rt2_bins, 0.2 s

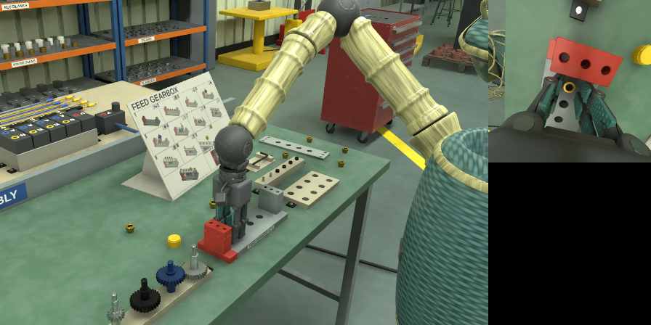R 599 34 862, -1 0 -100, 95 -33 -1, 29. Base. Camera 305 977 1527, 25 -87 -44, -95 -29 4

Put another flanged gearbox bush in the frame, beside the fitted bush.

0 132 121 141 128 128 128 189 128 128 128
